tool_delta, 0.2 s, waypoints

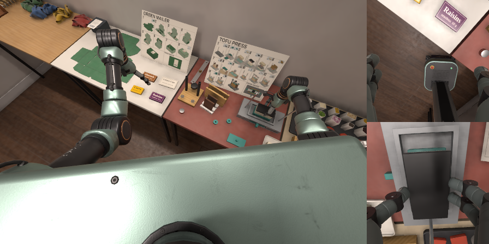R 501 732 395, 3 100 0, 45 -1 89, 51, tips 0 -33 145, 12 35 146, -12 36 147. L -253 567 451, 0 100 0, 99 0 11, 126, tips 0 75 145, 12 -74 147, -12 -74 147. Base. Camera 832, 0 92 39, 100 0 0

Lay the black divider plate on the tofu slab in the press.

R500500501500500500505t500497500i500503500m500503500 L500500500 B500500500
